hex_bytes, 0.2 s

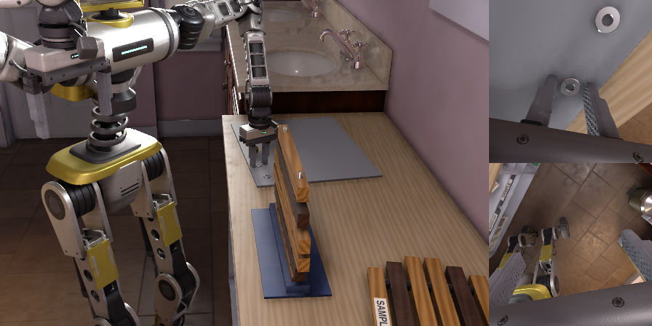R -268 341 820, 0 100 0, -62 0 -78, 110. L 48 758 1490, 0 100 0, -87 0 -50, 31. Base. Camera 778, 0 46 89, 100 -1 0

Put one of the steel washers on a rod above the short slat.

8008008008008008000008008007FA800800800DE0800800800
